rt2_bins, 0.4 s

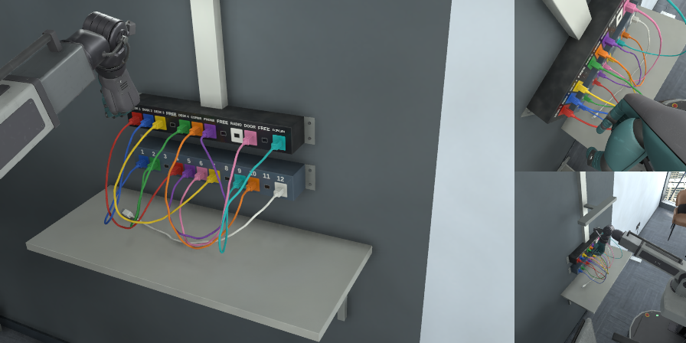R 700 131 351, 27 81 -52, 15 -57 -81, 9, tips 15 28 122, 15 68 123, 6 36 87, -9 31 78, -18 32 70. Base. Camera -254 -810 820, 76 45 -46, 49 -87 -5

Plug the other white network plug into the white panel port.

0 123 176 100 85 116 165 229 128 128 128 128 128 128 128 128 128 128 128 128 128 128 128 128 128 128
